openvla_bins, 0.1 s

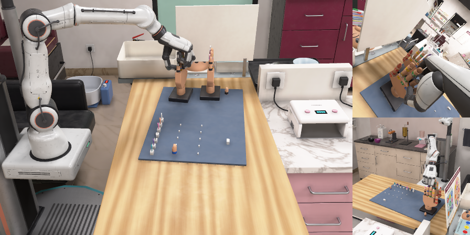R 19 -209 1710, 7 86 51, 98 -16 13, 8, tips 25 44 155, 25 83 157, 9 64 89, -14 61 79, -31 59 72. Base. Camera 823, -2 -86 -50

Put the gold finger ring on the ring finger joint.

128 128 128 128 128 128 20 128 128 128 128 129 128 128 128 128 128 128 128 128 128 128 128 128 128
